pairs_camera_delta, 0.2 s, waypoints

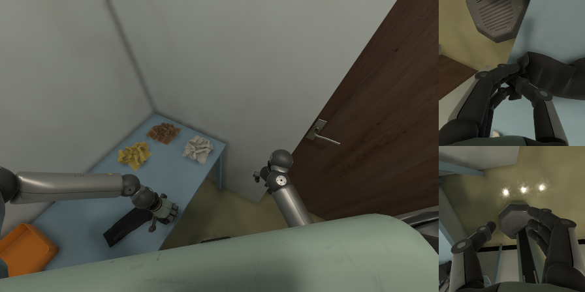R 217 182 757, 0 57 82, 85 43 -29, 57, tips 0 -38 145, 23 36 147, 0 36 147, -23 36 147. L -228 327 762, 21 60 77, -96 -4 29, 0, tips 0 6 145, 23 3 144, 0 -12 150, -23 2 144. Base. Head -9 54. Camera 1657, 0 -58 -81

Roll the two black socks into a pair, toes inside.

R: position x=+0 y=+0 z=+0 rotation rx=-0.4 ry=+0.3 rz=+0.7 grip=+1 thumb thumb_x=+0 thumb_y=+0 thumb_z=+0 index index_x=+0 index_y=+1 index_z=+0 middle middle_x=+0 middle_y=+0 middle_z=+0 ring ring_x=+0 ring_y=+0 ring_z=+0 | L: position x=-6 y=+0 z=+1 rotation rx=-2.3 ry=+8.5 rz=-7.1 thumb thumb_x=+0 thumb_y=-11 thumb_z=-5 index index_x=+0 index_y=+0 index_z=+0 middle middle_x=+0 middle_y=+16 middle_z=-6 ring ring_x=+0 ring_y=+0 ring_z=+0 | base forward=+0 left=+0 turn_left=+0.0
